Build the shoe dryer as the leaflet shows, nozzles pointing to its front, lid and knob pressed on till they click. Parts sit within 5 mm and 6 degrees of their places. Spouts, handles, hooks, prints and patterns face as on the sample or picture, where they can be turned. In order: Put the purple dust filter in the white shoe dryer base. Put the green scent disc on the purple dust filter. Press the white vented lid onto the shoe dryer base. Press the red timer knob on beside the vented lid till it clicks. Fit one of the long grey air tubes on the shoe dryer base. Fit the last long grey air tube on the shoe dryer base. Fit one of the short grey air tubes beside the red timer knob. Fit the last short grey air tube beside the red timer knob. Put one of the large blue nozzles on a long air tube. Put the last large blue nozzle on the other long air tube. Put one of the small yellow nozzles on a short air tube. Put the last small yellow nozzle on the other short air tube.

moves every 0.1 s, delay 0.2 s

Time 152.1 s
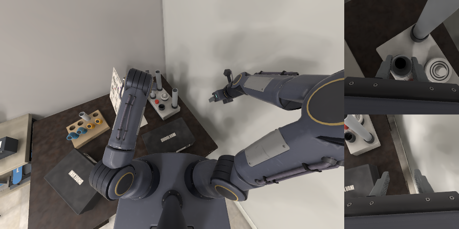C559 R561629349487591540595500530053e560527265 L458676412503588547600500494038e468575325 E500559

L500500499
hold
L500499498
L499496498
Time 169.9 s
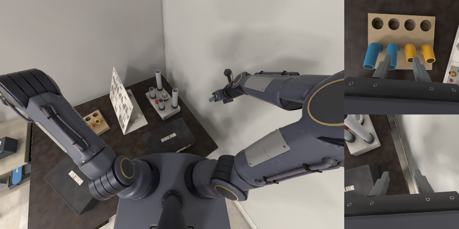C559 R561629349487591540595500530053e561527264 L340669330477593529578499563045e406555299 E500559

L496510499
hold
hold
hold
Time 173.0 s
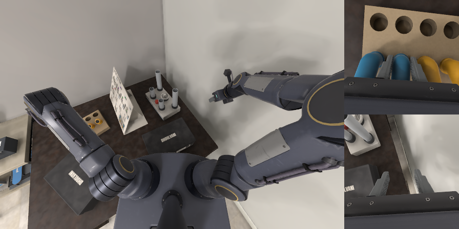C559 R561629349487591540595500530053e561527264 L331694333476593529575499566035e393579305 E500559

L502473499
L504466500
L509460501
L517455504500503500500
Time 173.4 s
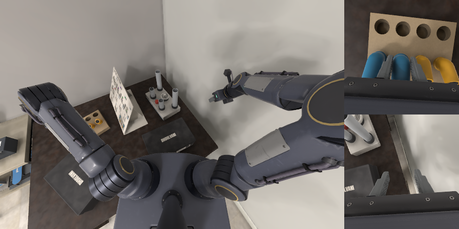C559 R561629349487591540595500530053e561527264 L331684333476593529575499566035e396572304 E500559

L525453507500506500500
L533455510500509500500e532466492
L537458511500510500500
L541463512500511500500
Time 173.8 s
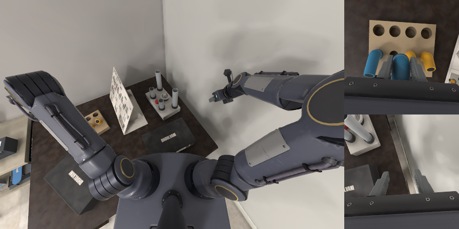C559 R561629349488591540595500530053e561527264 L339666335477593530579499561035e405559301 E500559

L543464513500512500500
L545468513499513500500
L546470513499513500500
L548473514500513500500
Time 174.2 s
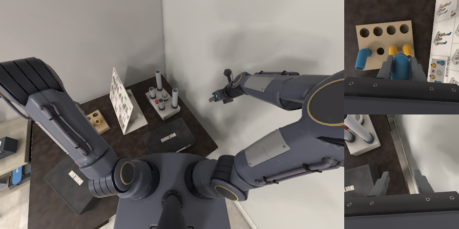C559 R561629349487591540595500530053e560527264 L356650341482592534588500548035e418545295 E500559

L549474515500513500500e525482482
L548476514500513500500e524486485
L551476515500513499500
L550478514500513500500
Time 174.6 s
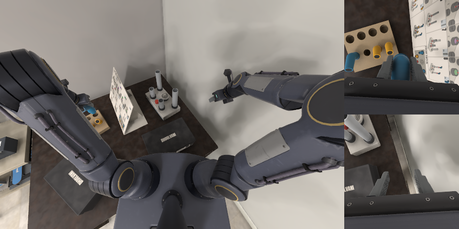C559 R561629349487591540595500530053e560527264 L376639347488593536595500530035e429537287 E500559

L550480514500513500500
L551481515500514500500
L551482515500514500500
L552483515500514500500e516496493
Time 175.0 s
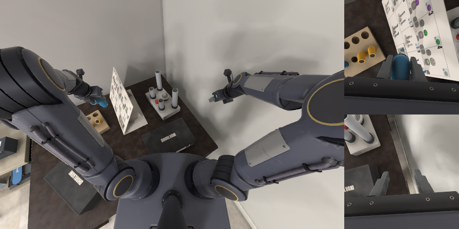C559 R561629349487591540595500530053e560527264 L397630353495593537599500511035e437532280 E500559

L552484515500513499500e517497495
L553485515500514499500e516498497
L553485515500514500500
L552487514500514500500
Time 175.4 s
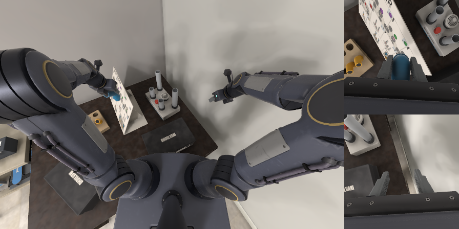C559 R561629349487591540595500530053e560527264 L419623360503593537600500491035e444530276 E500559

L552488514500514500500
L553489514500514500500
L553491514500514499500
L553492515501515499500e517505511
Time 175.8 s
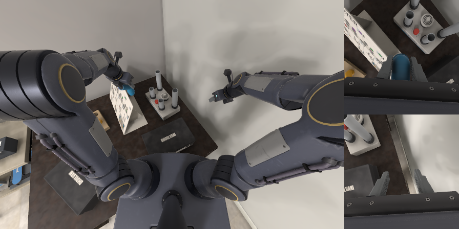C559 R561629349487591540595500530053e560527264 L442618366510593535596501471035e450530276 E500559

L554493515501515500500
L555494515500515500500
L553496514500515499500
L554499514500516499500
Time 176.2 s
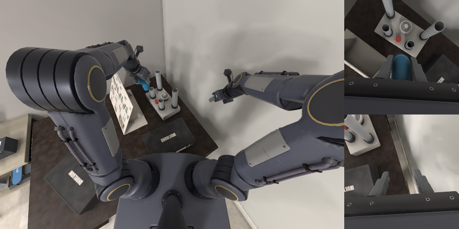C559 R561629349487591540595500530053e560527264 L464615373517593533587501451035e457531280 E500559

L553501514500516500500
L553505514500516500500e522516522
L551510514501516499500e522518524
L547518512501516499500
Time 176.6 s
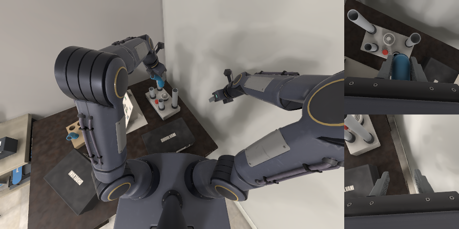C559 R561629349487591540595500530053e560527263 L487615379524593527574500433035e464536288 E500559

L539524510500515500500
L523524506500509500500
L511520502
L503511499
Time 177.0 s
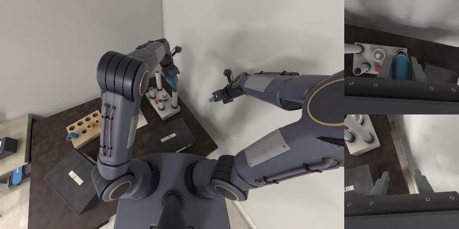C559 R561629349487591540595500530053e560527263 L505624384530593521557500418035e472544297 E500559

hold
hold
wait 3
L497499499
hold
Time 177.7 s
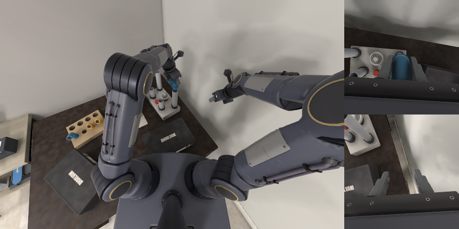C559 R561629349487591540595500530053e560527263 L507628384530593521557500418035e474546300 E500559

hold
hold
L499505499
L499510499501500499500
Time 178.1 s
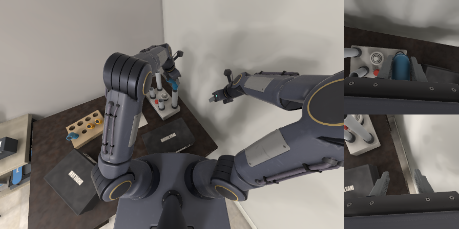C559 R561629349487591540595500530053e560527263 L506628384530593521557500418035e473546300 E500559

L499512499
L499511499
L499511499
L500511499
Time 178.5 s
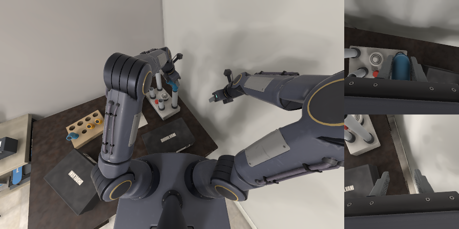C559 R561629349487591540595500530053e560527263 L506632385531593522557500418035e473547301 E500559

L499515499
L499520499
L499524499
L499523499
